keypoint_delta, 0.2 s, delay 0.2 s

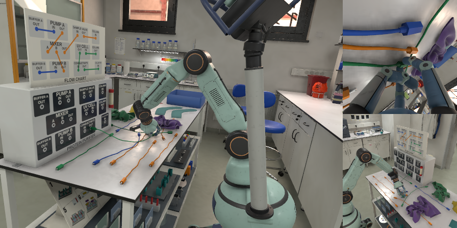R -69 446 1201, 20 73 65, 20 -68 70, 23, tips 0 28 103, 13 8 147, -13 7 147. Base. Camera 455, 2 25 97, 100 -8 0

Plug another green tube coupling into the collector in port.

R500502500503491508497511488t500500500i495493497m505494497 B500500500
